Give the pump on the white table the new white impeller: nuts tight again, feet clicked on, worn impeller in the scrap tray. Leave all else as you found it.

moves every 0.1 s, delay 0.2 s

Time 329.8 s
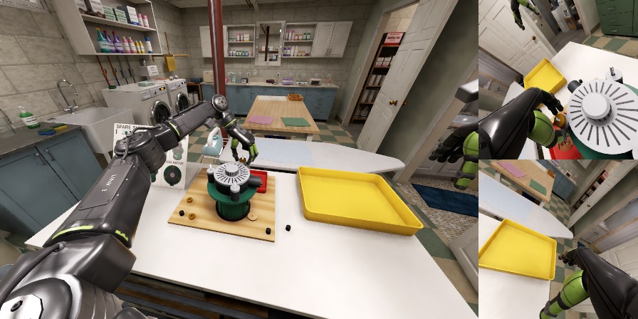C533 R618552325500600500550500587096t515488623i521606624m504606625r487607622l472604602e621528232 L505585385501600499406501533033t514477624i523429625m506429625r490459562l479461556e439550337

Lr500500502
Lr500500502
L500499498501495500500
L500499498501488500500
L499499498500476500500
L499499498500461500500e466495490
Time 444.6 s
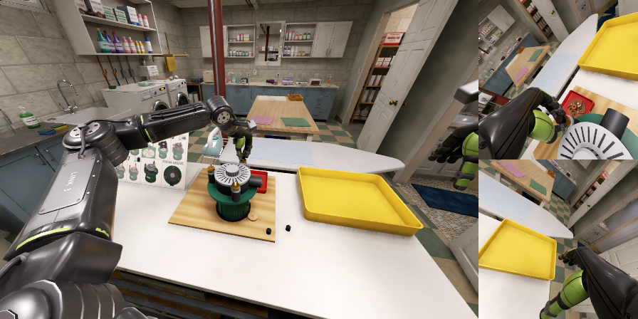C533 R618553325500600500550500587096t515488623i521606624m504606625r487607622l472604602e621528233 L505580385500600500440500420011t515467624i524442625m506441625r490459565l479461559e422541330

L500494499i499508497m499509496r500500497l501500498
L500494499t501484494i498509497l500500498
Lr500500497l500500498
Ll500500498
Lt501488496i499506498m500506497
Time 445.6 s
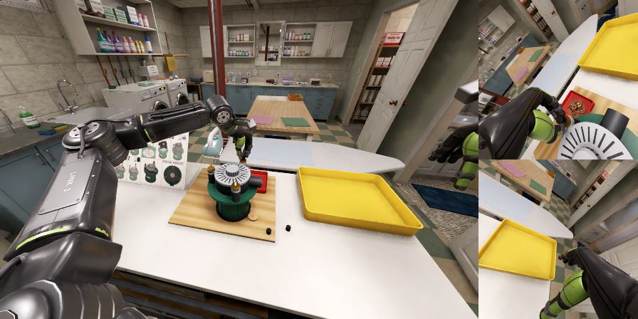C533 R618553325500600500550500587096t515488623i521606624m504606625r487607622l472604602e621528233 L505580385500600500440500420013t515468624i524441626m506440625r491460560l479461555e422541330

L500500498t500507500i500491500m500492500r499499503l500500503
L499495498r500500504
L500488498t500501500r500500503
L501477496r500500502l500500502
L504470490500501500500r500500502
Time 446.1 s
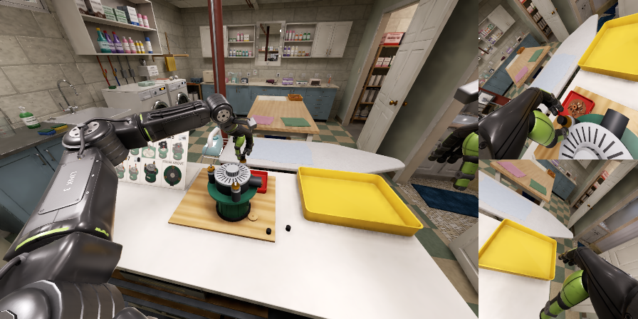C533 R618553325500600500550500587096t515488623i521606624m504606625r487607622l472604602e621528233 L505578385500600500440500420031t515476624i524430626m506430625r490460564l478461558e422541330

L511476475500504500500e503488498
L518487460500507500500e500490497
L521496454500507500500
L522498453500507500500
L522499453500508500500
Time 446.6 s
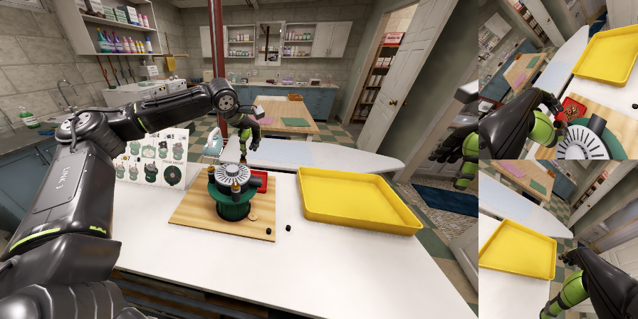C533 R618553325500600500550500587096t515488623i521606624m504606625r487607622l472604602e621528233 L510568373500600500434500425031t515476624i524430626m506430625r490460566l478461559e423536329

L521500454499508500500
L521500454499508500500e512492502
L520504455500507500500e513491502
L514520467500505500500e510501504
L508537481499503500500e506512506
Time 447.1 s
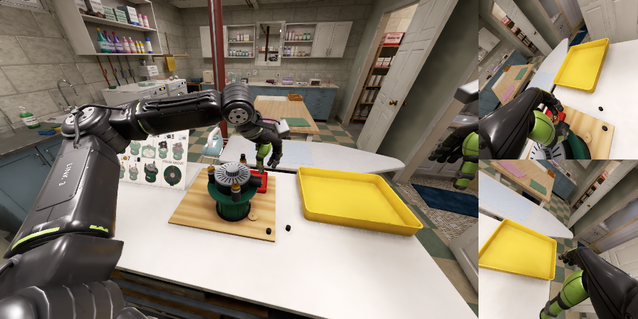C533 R618553325500600500550500587096t515488623i521606624m504606625r487607622l472604602e621528233 L523568347500600501424501435031t515476624i524430626m506430625r490460566l478461559e426532330

L503547492499502500500e502520507
L499550498e500522506
L498550500e500523506
L499550499e501524506
L499550498e504523505
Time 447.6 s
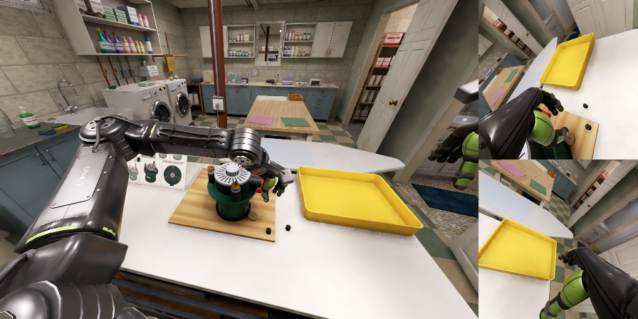C533 R618553326500600500550500587096t515488623i521606624m504606625r487607622l472604602e621528233 L526588340500600500421500438031t515476624i524430626m506430625r490460566l478461559e429538333

L499549498e505523504
L499544499
L499537499
L499525499
L499515499
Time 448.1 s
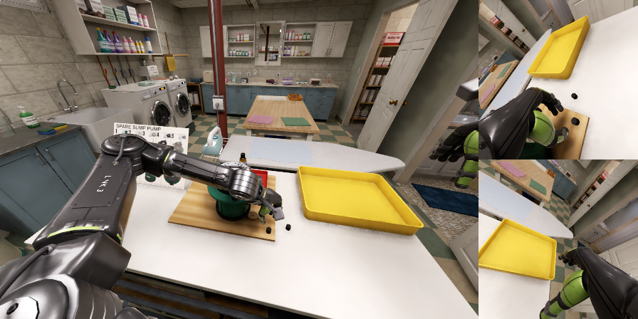C533 R618552325500600500550500587096t515488623i521606624m504606625r487607622l472604602e621528233 L526616340500600500421500438031t515476624i524430626m506430625r490460566l478461559e431550336

L499507499
hold
hold
hold
L504500499
L508502498
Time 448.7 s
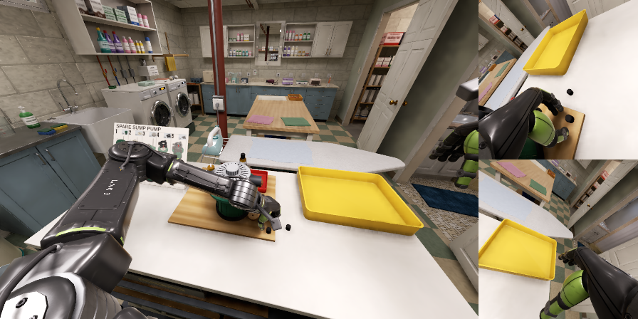C533 R618552325500600500550500587096t515488623i521606624m504606625r487607622l472604602e621528233 L526623340500600500422500438031t515476624i524430626m506430625r490460566l478461559e432555336

L507510498
L502517498t500495500i500505500m500505500
L499517498
L499512499t500495500i500506500m500505500e503506500
L499506499t500495500i500506500m500505500e503502500
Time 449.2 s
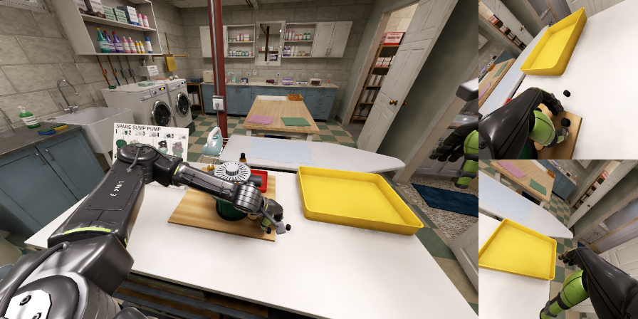C533 R618552326500600500550500587096t515488623i521606624m504606625r487607622l472604602e621528233 L529626340500600500422500438031t515476624i524430626m506430625r490460566l478461559e435558337

Li500506500m500505500e502500500
L499501499t500496500i500506500m500505500
Lt500495500i500506500m500505500
Lt499500500i500506500m500503500
Lt500496499i499503499m500502499
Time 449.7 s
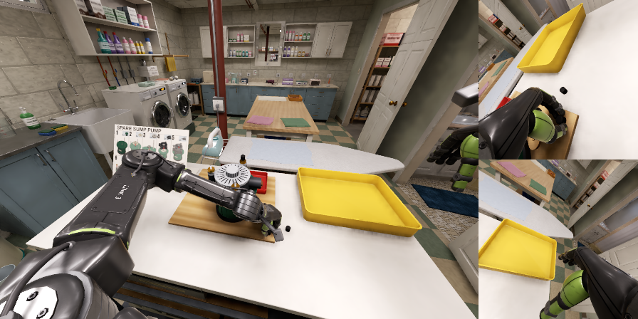C533 R618554325500600500550500587096t515488623i521606624m504606625r487607622l472604602e621529233 L528633340500600500422500438014t515469625i524440626m506439625r490460566l478461559e436562337

Lt501488496i499504497m500505497r500500498l501500499
L499498499t502481494i498506497m500507496r500500497l501500497
L499493499t502485495i499505498m500505497
L500488500t501487496r500500497l501500497
L500486499i499506498m499506497r500500497
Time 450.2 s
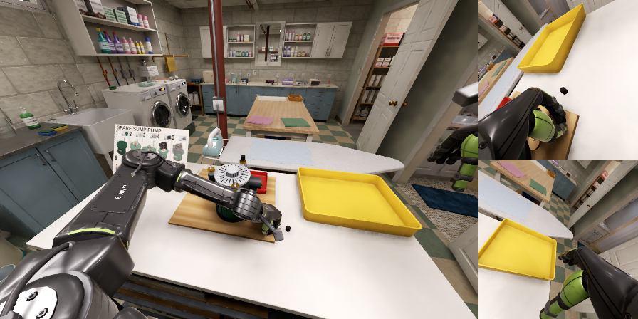C533 R618554325500600500550500587096t515488623i521606624m504606625r487607622l472604602e621529233 L528633340500600500422500438009t515467624i524443625m506441625r490460564l479461558e436562337

L499486499l500500498
L499491499r500500497l500500498
hold
Lr499500497l500499498
hold
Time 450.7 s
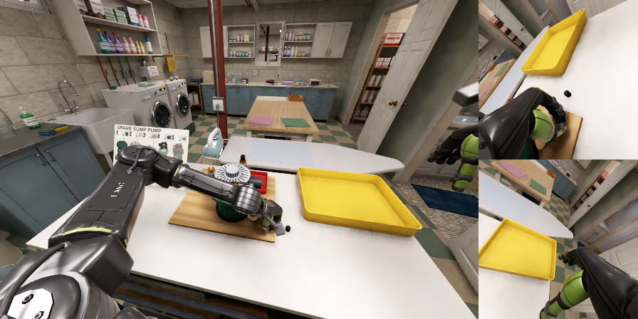C533 R618554325500600500550500587096t515488623i521606624m504606625r487607622l472604602e621529233 L528627340500600500422500438009t515466624i524443625m506441625r491460561l479461555e435559337

L500498500
L499493500m500506498r500499499l500499499
L499486499500499500500
L498475499500498500500
L497465500500497500500r500499499l500499499
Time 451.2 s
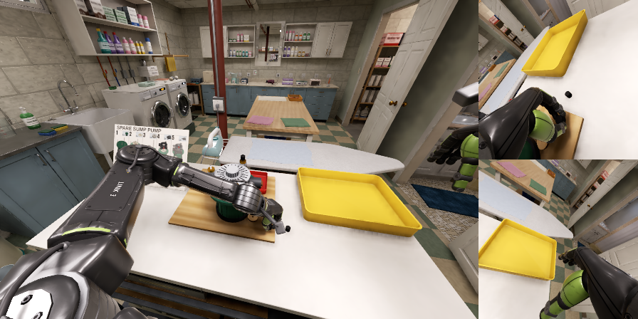C533 R618554325500600500550500587096t515488623i521606624m504606625r487607622l472604602e621529233 L528625340500600500422500438009t515466624i524443625m506441625r490459557l478459552e435558337

L495456501500496500500
L492450501500496500500e493472495
L488448502500496500500r500498499
L484450504500496501500t501486496i498507498m500507497
L480452505500496501500t501485495i498508497m500508497
